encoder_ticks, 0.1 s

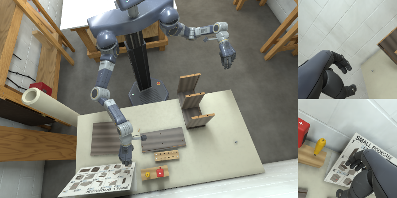R joints 32 75 -63 49 35 -72 44, 708 -344 1037, 0 0 -100, 86 -51 0, 62, tips 15 9 124, 21 86 126, 4 85 125, -12 86 122, -27 88 109. L joints 93 52 -49 108 79 -69 -29, 460 430 1163, 51 0 -86, -82 28 -49, 35, tips 15 -22 124, 24 -71 125, 7 -72 125, -10 -40 66, -21 -39 60. Torso joints 651. Base. Camera 839 -196 2031, -39 9 -91, 40 91 -8
2408,2902,1336,2610,2451,1226,2550,62,15,9,124,21,86,126,4,85,125,-12,86,122,-27,88,109,3112,2639,1489,3272,2950,1258,1721,35,15,-22,124,24,-71,125,7,-72,125,-10,-40,66,-21,-39,60,651,0,0,2048

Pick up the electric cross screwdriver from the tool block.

2405,2903,1336,2606,2449,1223,2555,62,15,9,124,21,86,126,4,85,126,-12,86,122,-27,88,109,3112,2639,1489,3272,2950,1258,1721,35,15,-22,124,24,-72,125,7,-72,126,-10,-40,66,-21,-39,59,651,0,0,2048
